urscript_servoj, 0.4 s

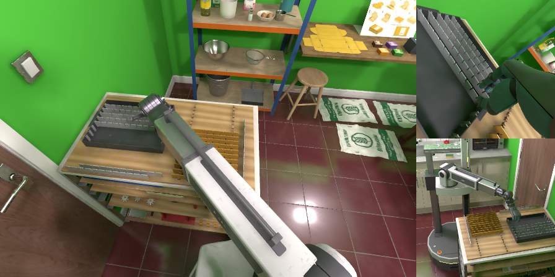R joints -47 89 151 -15 -54 25, 573 526 986, 0 0 -100, 89 46 0, 16, tips 15 32 122, 24 63 123, 6 63 123, -8 32 78, -18 32 70. Torso joints 698. Base. Head 10 53. Camera 26 186 1669, 59 11 -80, 18 -98 0
servoj([-0.8186, 1.5524, 0.151, -0.2581, -0.9502, 0.4301])
rq_move(211)
set_thumb([0.015, 0.032, 0.122])
set_index([0.024, 0.063, 0.123])
set_middle([0.006, 0.063, 0.123])
set_ring([-0.008, 0.032, 0.078])
set_little([-0.018, 0.032, 0.070])
set_torso([0.698])
set_base([0.000, 0.000, 0.0000])
set_head([0.1819, 0.9334])

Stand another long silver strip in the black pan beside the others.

servoj([-0.6309, 1.5495, 0.078, 0.1059, -0.9102, -0.1736])
rq_move(210)
set_ring([-0.008, 0.032, 0.077])
set_little([-0.018, 0.032, 0.071])
set_base([0.000, 0.000, -0.0001])
